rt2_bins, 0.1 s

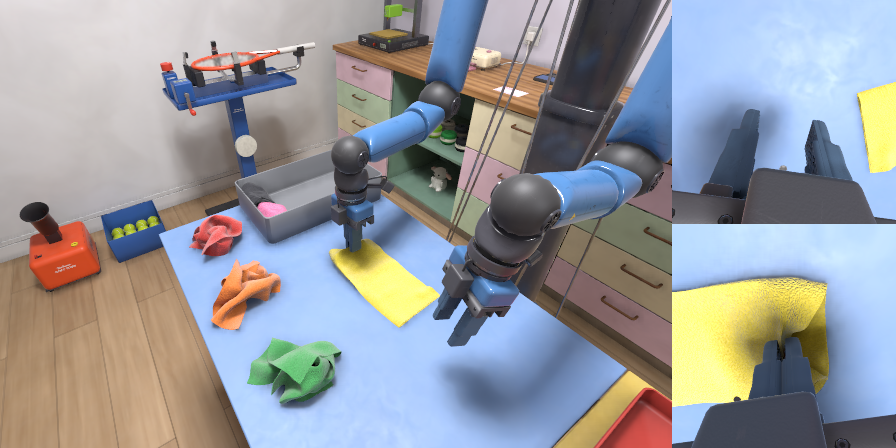R 470 -121 42, 2 8 -100, 2 -100 -8, 4. L 519 202 130, 24 -9 -97, -34 -94 0, 39. Base. Camera 850 402 607, -42 -66 -62, -83 56 -3

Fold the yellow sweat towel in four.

0 128 130 138 135 126 125 255 128 128 128 128 128 128 148 128 128 128
